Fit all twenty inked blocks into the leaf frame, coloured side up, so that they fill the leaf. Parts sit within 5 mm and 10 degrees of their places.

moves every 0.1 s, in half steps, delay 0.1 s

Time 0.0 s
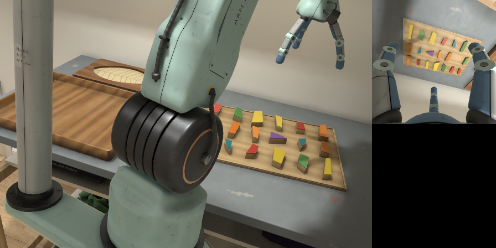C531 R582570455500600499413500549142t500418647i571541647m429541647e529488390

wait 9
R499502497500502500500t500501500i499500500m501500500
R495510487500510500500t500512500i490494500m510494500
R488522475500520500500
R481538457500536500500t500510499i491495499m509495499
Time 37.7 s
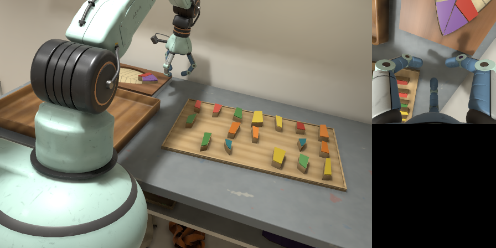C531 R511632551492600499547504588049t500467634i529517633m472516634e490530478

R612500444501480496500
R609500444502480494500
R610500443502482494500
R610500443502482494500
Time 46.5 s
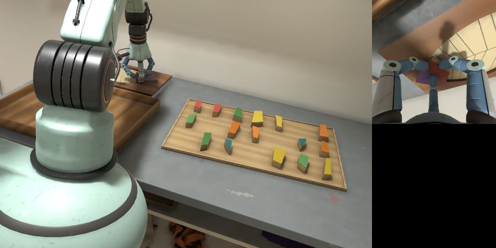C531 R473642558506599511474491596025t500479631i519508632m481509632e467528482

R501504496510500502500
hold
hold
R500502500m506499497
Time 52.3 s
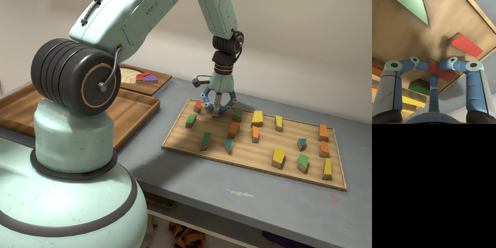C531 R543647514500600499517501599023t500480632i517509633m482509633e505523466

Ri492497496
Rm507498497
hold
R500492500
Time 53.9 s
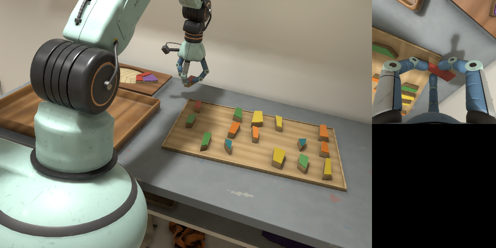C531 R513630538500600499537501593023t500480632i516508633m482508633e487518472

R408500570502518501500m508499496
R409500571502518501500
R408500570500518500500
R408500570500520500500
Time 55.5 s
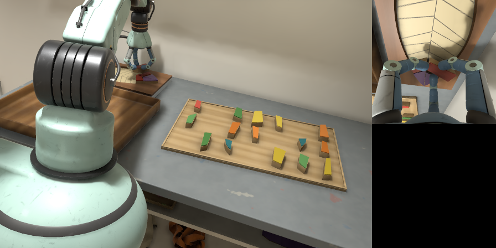C531 R470637571500600499563501577023t500480632i517509634m482509633e466545490

R500512500502498497500
R498522499506496495500
R498520496
R497512493499500502500m508500497
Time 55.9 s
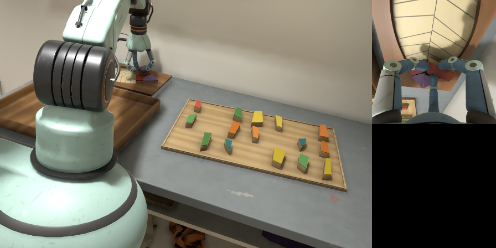C531 R470639571502600502562497579023t500480632i517509634m483509632e466544489

R499514494495500504500
R501514498494500505500
R501514498491500506500t500501499i491496496m506498498
R503512499490500508500
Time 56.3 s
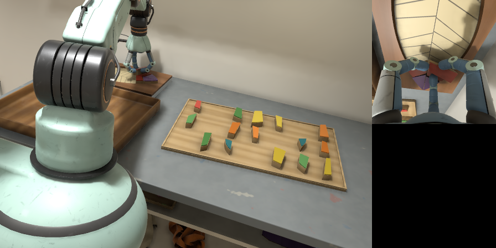C531 R470640570499600498562502578023t500480632i518508633m483508631e466548490

R504512501492500509500
R504510501493500507500t500502499i490498495
Rm505501500
Rt500502499i491498495m506499498
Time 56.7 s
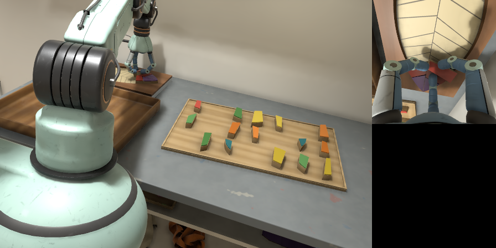C531 R470642570495600493562509578021t500481631i517507634m483506632e468555492

Ri492498496m506500498
Rt500501500
Ri493499497m505501498
R497500501
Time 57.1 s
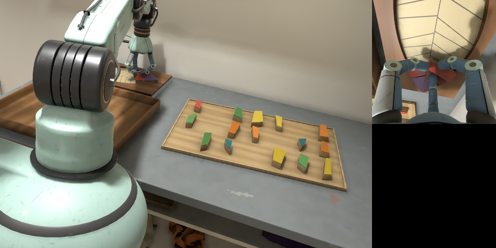C531 R470642570495600493562509578021t500481632i517507634m483506632e468555492

R493500503i492498496m506500497
Rt500501499
hold
Rm507500497
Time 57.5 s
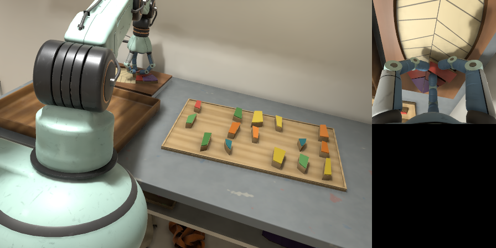C531 R469642570495600493562509578021t500481631i517508634m483507632e467555492

hold
Ri494498497m505500498
Ri498499499m502500499
Rt500499500i501501500m499501500
Rt500496500i503502500m497502500
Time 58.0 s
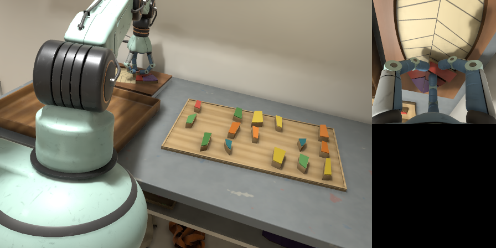C531 R469642570495600493562509578021t500481631i518508634m483507632e467555492

Rt500495500i504503500m496502500
Ri504503499m496503500
Rt500498501i502503499m498503500
hold
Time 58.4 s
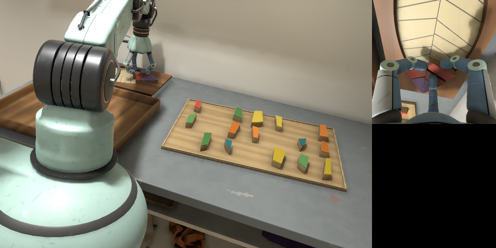C531 R469642570495600493562509578031t500477631i521511633m479510632e467555492

Ri500501499
Rm500501501
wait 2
R498488499t500494500i504503500m495503500
R502474497499502502500
R514462487498512499500
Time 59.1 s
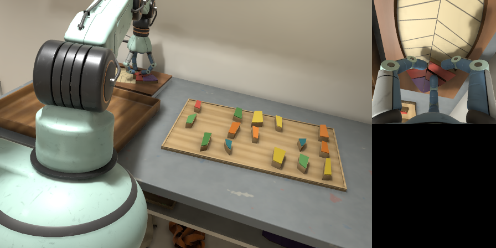C531 R469640570495600493562509578037t500473632i523513632m477513633e467553491

R530462474499524497500
R548468458499540497500
R565480445499554494500
R577490434499566494500
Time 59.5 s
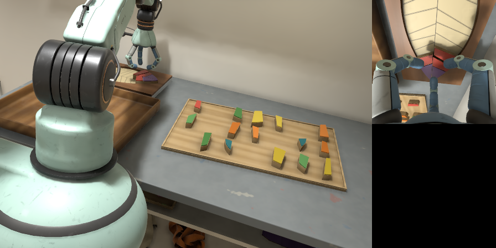C531 R477633563495600494578508562043t500470632i525515632m474514633e472537486

R581498429499570494500
R582500428499570494500
R583500429499572494500
R583498429499570494500
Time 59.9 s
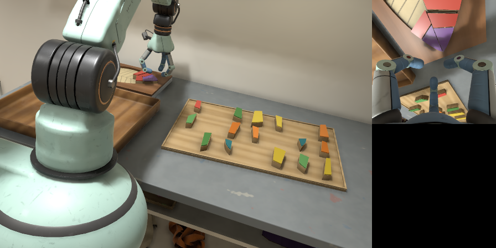C531 R495632548496600496599504514043t500470632i525515632m474514633e481523478

R585498427499572494500
R585500427501572496500
R581504429501568496500
R574520435501564496500
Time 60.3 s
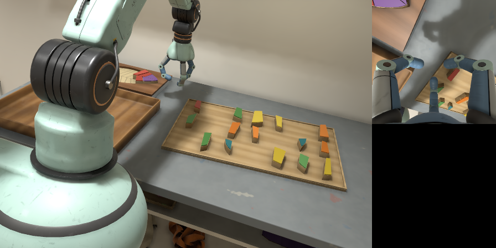C531 R513633532498600498592501461043t500470632i525515632m474514633e489516469

R565536445499556497500
R550536456499542497500
R535528471501528498500
R519522484501516498500
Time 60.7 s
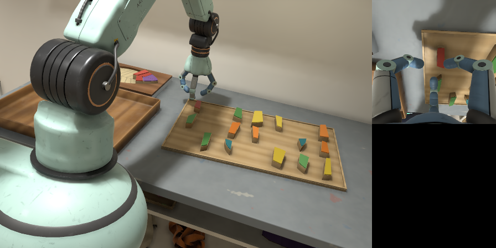C531 R525639521499600499572500430043t500470632i525515632m474514633e495516467

R507518493
R501512498498502499500
R500508500
R500504500
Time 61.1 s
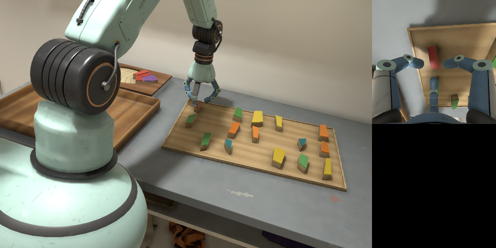C531 R527642520500600499568499426043t500470632i525515632m474514633e496518468

hold
hold
R500512500t500502500i496498500m505498500
R498522499
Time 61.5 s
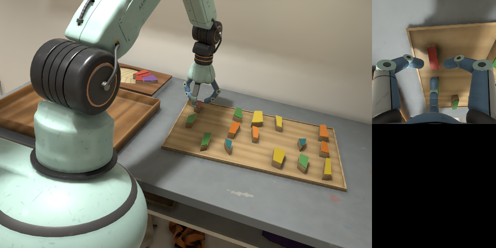C531 R527643520500600499568499426042t500470632i525514632m475514633e497518468

R500522500t500506500i496498500m505498500
R499512502i496497500m505497500
R500506500i496497500m504497500
Rt500503500i496498500m504497500
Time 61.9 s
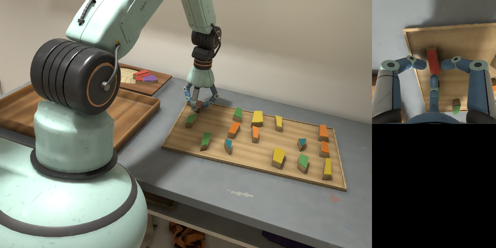C531 R527647520500600499568499427030t500476632i520511633m481511633e497520469

Rt500503500i496498500m505497500
Rt500503500i496498500m505497500
Rt500504500i496498500m505497499
Rt500504500i496497500m505497499
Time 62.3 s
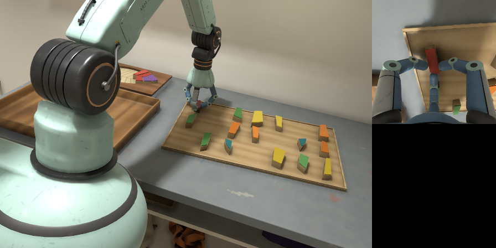C531 R527647520500600499568499427021t500479632i516509633m486508633e497520469

Rt500500499i498499499m502499499
Rt500502498i496497497m504498497
Rt500503497i494496495m506497495
Ri494497496m505498496
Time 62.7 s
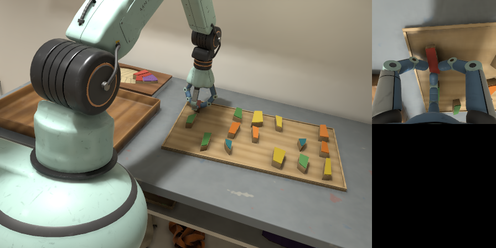C531 R527647520500600499568499427020t500479632i516509633m487507633e497520469

Rt500503499i495497497m504499498
R500492500
R500482500
R500470500
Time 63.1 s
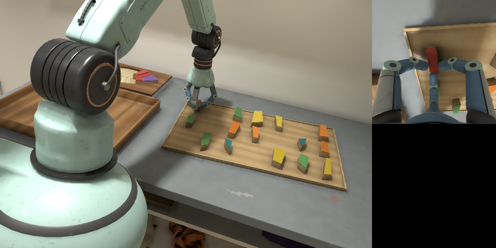C531 R527645520500600499568499427020t500479632i516509633m487507632e497519469

R499462502500498500500t500502499i495498497m503499499
R489462509500484500500
R476466517500464500500
R461458529500438500500i496497497
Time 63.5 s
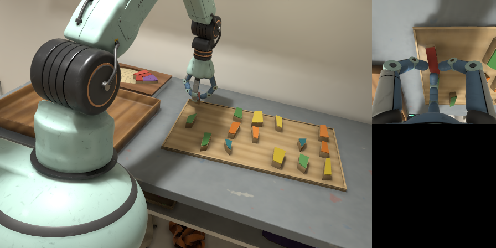C531 R524637522500600499577499436019t500479633i515509633m487507633e494515467

R447448538500418500500
R439464546500406500500t500503498i496496497m503499498
R435488548499398502500m504499498
R433500551499394502500i495495496
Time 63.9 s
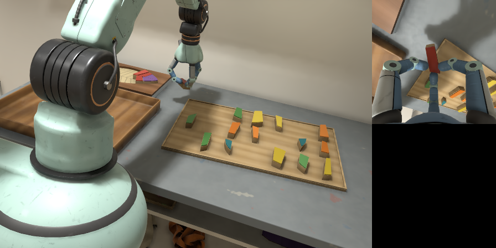C531 R512630531500600499600500499019t500479633i515509633m488507632e487513468

R433502551502394501500
R433500548502394501500
R434498547500396500500t500504497
R433500548500394500500
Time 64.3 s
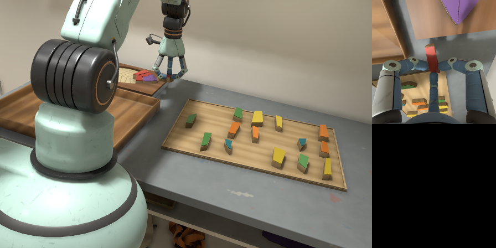C531 R497630541500600499571500570019t500479633i516509633m488507632e480517474

R433502551500394500500
R434502549500394500500
R434500549502394501500
R433500548501396503500
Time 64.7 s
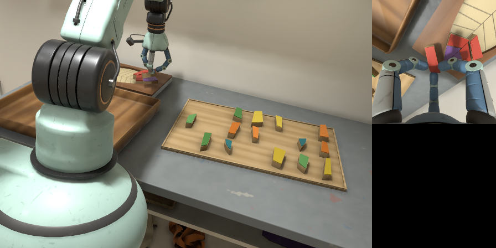C531 R483630552501600499499501600019t500479632i516509633m488507632e473523479

R435500548500396500500
R440504544500404500500
R448510537500418500500
R461518529502438501500
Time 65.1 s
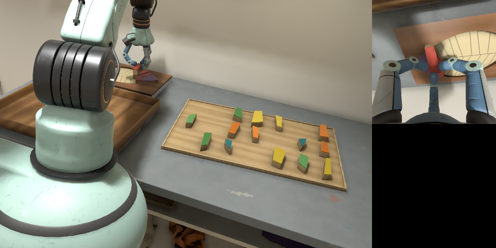C531 R470631562501600499434501575019t500479632i516509633m488507632e466531484

R474522521502456501500
R485520511502476501500m502499499
R494518505500490500500t500503498i497496497m500501500
R499512502
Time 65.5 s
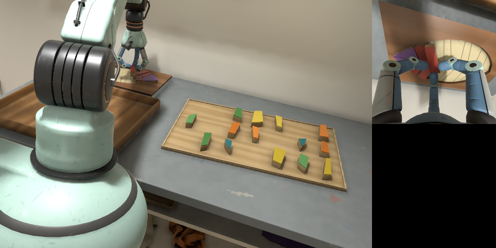C531 R466635565500600499419501559019t500479632i516509633m488507632e465536487

R500510500i496496497
hold
hold
hold
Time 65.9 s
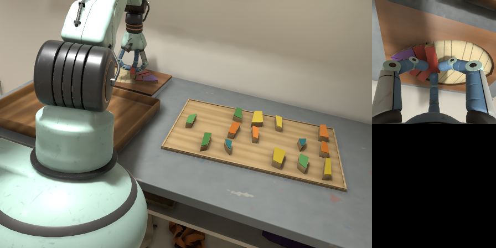C531 R466637565500600499420501559019t500479632i516509632m488507633e465537487

R500500500500498500500
R500502500
R499512502500500500500
R501522503500502500500
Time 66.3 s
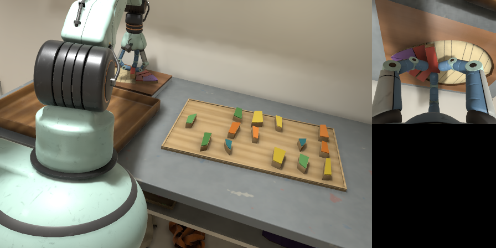C531 R466637565500600499419501559019t500479632i516509632m487507633e464538487

R502520504
R505510506503500499500
R505506503507500500500
R501508498509500501500
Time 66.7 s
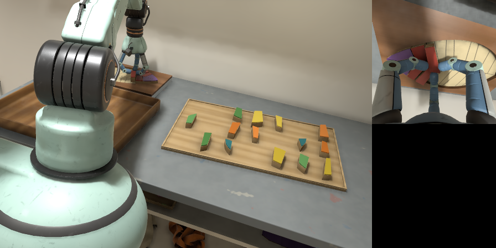C531 R467641566500600501419499559019t500479632i516509632m488508633e465539488

R499506497509500501500
R499504497510500500500
R499504497512500501500
R499504497509500501500m500499500
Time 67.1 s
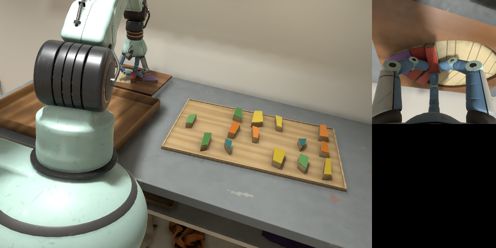C531 R467642566500600509419495559019t500479632i515509632m488508633e465534486

hold
R500500500503500499500
hold
hold
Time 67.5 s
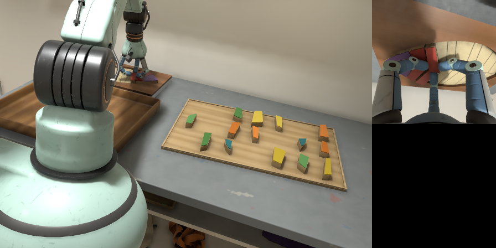C531 R467642566500599512419493559019t500479632i515509632m487507633e465533485

hold
Rt500502499i498497499
Rt500501500i500499500
Rt500498500i502501500m498501500
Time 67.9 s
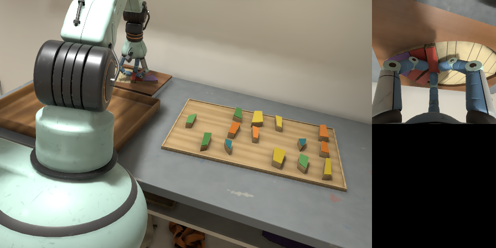C531 R467642565500599512419493559020t500479632i515509633m487507633e465533485

Rt500496500i504502500m496502500
Ri504503500m494504500
Rt500499500i503502500m494504500
Rt500501500
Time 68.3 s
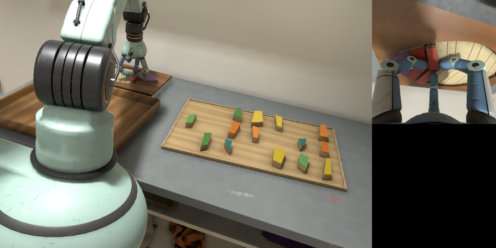C531 R467642565500599511419493559029t500476632i519511633m482510633e465533485

hold
hold
hold
R500486500t500498500i502501500m499501500
R502472497500502500500
